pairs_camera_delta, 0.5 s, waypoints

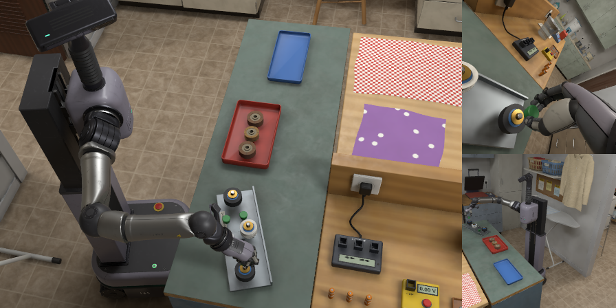R 36 290 1486, 6 59 80, 96 19 -21, 18, tips 12 23 104, 20 53 105, 5 53 105, -8 36 47. Base. Camera 2381, -7 -60 -80

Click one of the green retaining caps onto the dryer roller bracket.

position x=+1 y=+9 z=+14 rotation rx=-0.1 ry=+0.1 rz=+0.0 grip=-15 thumb thumb_x=+1 thumb_y=+16 thumb_z=-5 index index_x=-2 index_y=-9 index_z=-3 middle middle_x=+0 middle_y=-7 middle_z=-3 ring ring_x=+0 ring_y=-1 ring_z=+0 | base forward=+0 left=-1 turn_left=+0.0
